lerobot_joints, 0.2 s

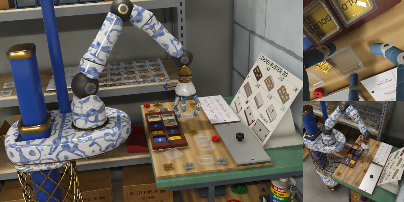R joints -28 30 -26 112 19 42 -39, 481 47 71, 0 0 -100, 87 49 -1, 66, tips 0 -41 146, 35 20 146, -36 21 146. Torso joints 542. Base. Camera 195 -1430 766, 8 92 -39, 99 -12 -6
{"j1.pos": -27.7, "j2.pos": 29.6, "j3.pos": -26.1, "j4.pos": 112.3, "j5.pos": 18.5, "j6.pos": 42.4, "j7.pos": -38.6, "grip.pos": 46, "thumb_x.pos": 0.0, "thumb_y.pos": -41.1, "thumb_z.pos": 146.3, "index_x.pos": 34.6, "index_y.pos": 19.9, "index_z.pos": 146.1, "middle_x.pos": -35.9, "middle_y.pos": 21.0, "middle_z.pos": 146.3, "t1.pos": 542.3, "forward.pos": 0.0, "left.pos": 0.0, "turn_left.pos": 0.0}

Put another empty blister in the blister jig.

{"j1.pos": -30.6, "j2.pos": 23.1, "j3.pos": -27.0, "j4.pos": 122.6, "j5.pos": 16.3, "j6.pos": 38.3, "j7.pos": -36.8, "grip.pos": 45, "thumb_x.pos": 0.0, "thumb_y.pos": -40.0, "thumb_z.pos": 146.1, "index_x.pos": 34.8, "index_y.pos": 19.9, "index_z.pos": 146.0, "middle_x.pos": -34.7, "middle_y.pos": 19.4, "middle_z.pos": 146.2, "t1.pos": 542.3, "forward.pos": 0.0, "left.pos": 0.0, "turn_left.pos": 0.0}
